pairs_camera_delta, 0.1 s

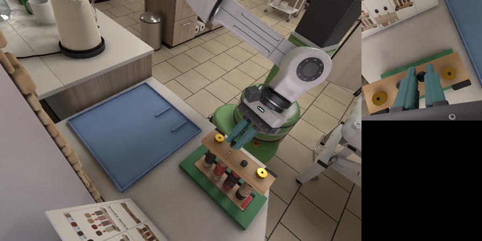R 140 54 509, -51 73 45, -56 -68 48, 15. Base. Camera 1366, 11 -63 -77

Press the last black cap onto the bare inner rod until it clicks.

position x=+2 y=+0 z=+0 rotation rx=+0.0 ry=+0.1 rz=-0.1 grip=-8 | base forward=+0 left=+0 turn_left=+0.0
